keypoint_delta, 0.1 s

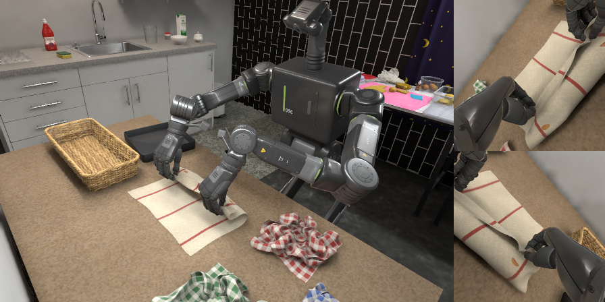R -153 556 808, 12 98 15, -59 19 -79, 0, tips 16 51 123, 21 65 125, 4 60 126, -12 56 122, -28 65 109. L -10 554 647, 17 98 8, 88 -19 44, 0, tips 13 -36 124, 19 -48 125, 4 -47 126, -12 -47 121, -27 -49 110. Base. Camera 603, 2 50 87, 100 -4 0

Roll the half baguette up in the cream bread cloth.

R496506497504499506499502499t501516492i500490497m500492497r500501500l501498500 L497507496503498502503499502t504481492i501512495m501506496r500500500l500500500 B500500500
